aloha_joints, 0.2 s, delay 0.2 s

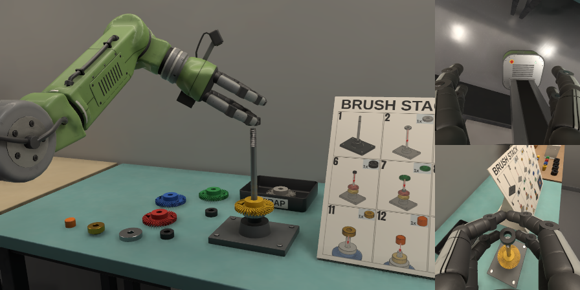R joints 17 -5 58 66 93 106 -69, 506 -539 252, 7 -86 -50, -100 -8 0, 0, tips 18 -9 143, 18 5 143, -18 18 147, -18 -19 147. L joints -4 -61 95 84 105 164 -160, 345 177 166, 0 0 -100, 0 -100 0, 126, tips 18 74 147, 18 -74 147, -18 -74 147, -18 74 147. Torso joints 740. Base. Camera -233 -551 360, 97 11 -23, 11 -99 -4
[-0.074, -1.057, 1.654, 1.471, 1.841, 2.867, -2.799, 1.00, 0.018, 0.074, 0.147, 0.018, -0.074, 0.147, -0.018, -0.074, 0.147, -0.018, 0.074, 0.147, 0.296, -0.089, 1.005, 1.154, 1.618, 1.852, -1.199, 0.00, 0.018, -0.009, 0.143, 0.018, 0.005, 0.143, -0.018, 0.018, 0.147, -0.018, -0.019, 0.147, 0.740, 0.000, 0.000, 0.000]

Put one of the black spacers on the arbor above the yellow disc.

[-0.074, -1.057, 1.654, 1.471, 1.841, 2.867, -2.798, 1.00, 0.018, 0.074, 0.147, 0.018, -0.074, 0.147, -0.018, -0.074, 0.147, -0.018, 0.074, 0.147, 0.296, -0.091, 0.993, 1.154, 1.623, 1.840, -1.183, 0.00, 0.018, -0.008, 0.143, 0.018, 0.004, 0.142, -0.018, 0.004, 0.142, -0.018, -0.004, 0.142, 0.740, 0.000, 0.000, 0.000]
